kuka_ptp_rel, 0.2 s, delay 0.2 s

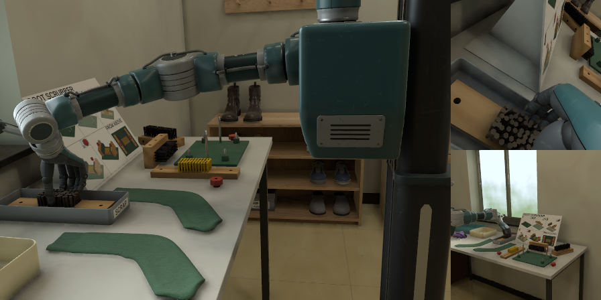R joints 86 1 -102 45 66 -97 134, 685 -40 810, 11 7 -99, 5 -100 -6, 40, tips 15 18 124, 20 74 125, 4 74 126, -13 73 121, -27 72 109. Torso joints 602. Base. Camera 72 806 1176, 22 -94 -27, -97 -22 -5

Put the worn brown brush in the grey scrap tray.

PTP_REL {A1 -0.13, A2 -0.21, A3 -0.01, A4 -0.47, A5 -0.06, A6 0.15, A7 -0.20}
GRIP(43.4)
SET_thumb({thumb_x 0.0, thumb_y -5.1, thumb_z 0.5})
SET_index({index_x 0.0, index_y 2.7, index_z 0.0})
SET_middle({middle_x 0.1, middle_y 2.1, middle_z 0.0})
SET_ring({ring_x -0.4, ring_y 2.8, ring_z 0.1})
SET_little({little_x -0.5, little_y 2.6, little_z 0.0})
